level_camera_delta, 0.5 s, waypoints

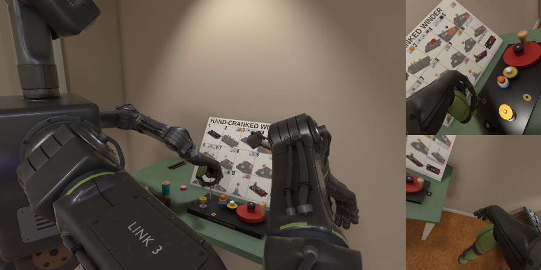R 214 297 440, -1 100 0, 84 1 54, 96, tips 15 -12 123, 21 106 124, 4 106 125, -13 107 122, -28 104 102. L 26 401 844, 7 100 5, -89 8 -44, 0, tips 18 -37 106, 20 -52 108, 7 -45 63, -10 -43 56, -22 -42 51. Base. Camera 1264, 0 24 97, 100 1 0

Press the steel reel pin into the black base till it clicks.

R500500500t500500500i500500500r500500500l500500500 L498494495t501494497i501505497m500500500r500500500l500500500 B500500500
